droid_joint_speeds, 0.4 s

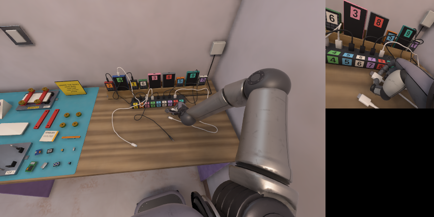R joints 113 39 20 111 8 46 -4, 539 -198 872, 37 34 -86, 78 -62 9, 5, tips 16 26 90, 15 50 92, 6 37 55, -8 34 50. Torso joints 820. Base. Head -15 53. Camera 122 -21 1485, 58 -15 -80, -26 -97 0

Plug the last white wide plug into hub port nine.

[0.18, -0.03, -0.11, 0.07, -0.01, -0.05, -0.16, 1.00, 0.000, 0.000, 0.000, 0.000, 0.000, 0.000, 0.000, 0.003, -0.008, 0.000, 0.001, -0.003, 0.000, 0.000, 0.000, 0.000, 0.00, 0.00]
